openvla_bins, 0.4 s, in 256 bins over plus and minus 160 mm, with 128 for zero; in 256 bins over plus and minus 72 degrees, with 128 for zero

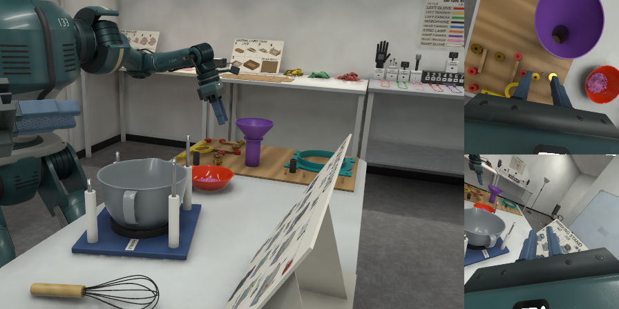R -222 -53 589, 79 -14 60, 47 -49 -73, 20. L -30 -111 1371, 31 93 21, -17 27 -95, 37. Base. Camera 439, 4 -96 -29

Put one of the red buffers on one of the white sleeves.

128 128 128 128 128 128 46 146 162 183 128 119 121 87 128 128 128
